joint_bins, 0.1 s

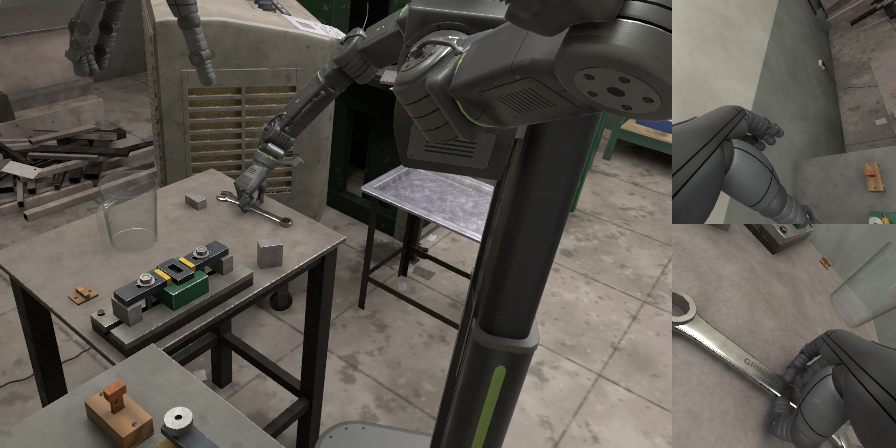R joints 50 48 -106 50 -13 34 65, 465 -359 773, 2 0 -100, 51 86 1, 5, tips 12 27 90, 15 52 91, 5 37 53, -9 36 47, -19 35 42. L joints 48 127 -21 117 121 -69 11, 333 423 1381, 0 0 -100, -100 0 0, 81, tips 13 10 103, 18 -89 104, 3 -90 105, -11 -90 102, -24 -88 86. Torso joints 866. Base. Camera 107 901 1548, 10 -85 -52, -98 -16 8

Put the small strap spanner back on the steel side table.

128 127 128 126 128 130 127 0 126 119 133 126 137 133 128 128 128 128 128 128 128 128 128 128 128 128 128 128 128 128 255 128 128 128 128 128 128 128 128 128 128 128 128 128 128 128 128 128 128 128
